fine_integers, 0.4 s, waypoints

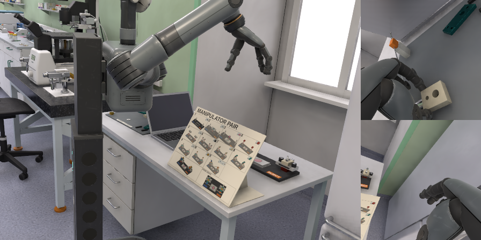R 338 -447 531, 0 1 -100, 98 -19 0, 96, tips 17 -13 122, 29 106 123, 6 107 125, -18 107 121. L 350 684 27, 11 6 -99, -61 79 -2, 16, tips 16 -24 123, 26 -69 124, 6 -45 63, -14 -43 56. Base. Camera -249 -1448 715, 34 89 -31, 94 -33 7
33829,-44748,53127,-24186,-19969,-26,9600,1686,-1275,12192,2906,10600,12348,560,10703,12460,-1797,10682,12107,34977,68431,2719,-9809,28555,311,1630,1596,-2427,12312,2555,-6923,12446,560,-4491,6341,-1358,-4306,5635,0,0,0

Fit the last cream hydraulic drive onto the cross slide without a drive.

33805,-44731,53132,-24186,-19971,-27,9600,1682,-1267,12195,2905,10593,12350,560,10697,12462,-1797,10676,12109,35198,68088,6324,-9804,28559,330,134,2137,-5038,11476,2355,-4374,11502,560,-4463,6401,-1346,-4283,5623,0,0,0
